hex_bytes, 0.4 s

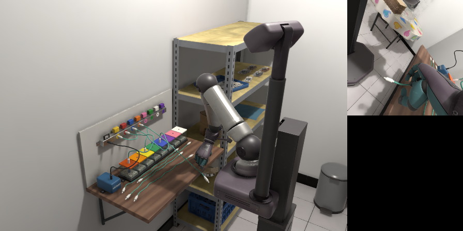R 165 966 1459, -15 99 7, -44 0 -90, 11, tips 17 28 107, 18 66 108, 6 43 74, -10 40 66, -21 39 60. Base. Camera 1854, 0 41 91, 100 0 0

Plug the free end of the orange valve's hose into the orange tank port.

90C8739848156F883AE13800800800800800800800800800800800800800800800800800800
